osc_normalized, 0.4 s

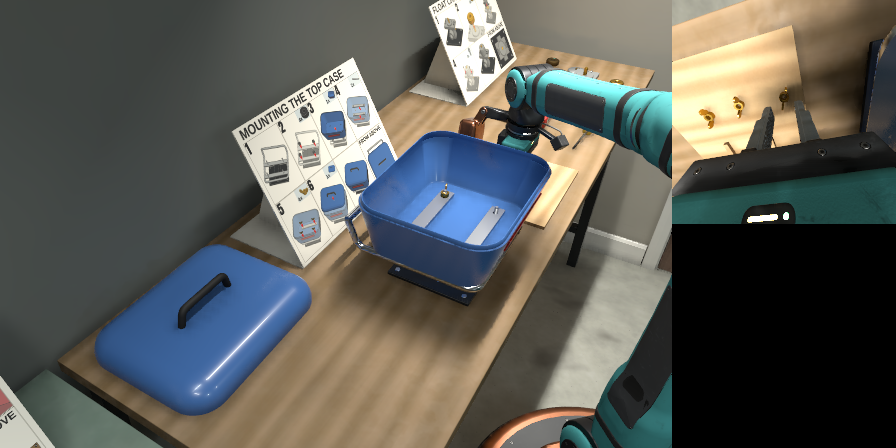R 401 -363 62, 0 0 -100, 5 100 0, 30. Camera 164 787 786, 41 -69 -60, -86 -51 0

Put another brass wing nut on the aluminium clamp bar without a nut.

[-0.003, -0.002, -0.235, 0.000, 0.000, 0.000, 0.46]
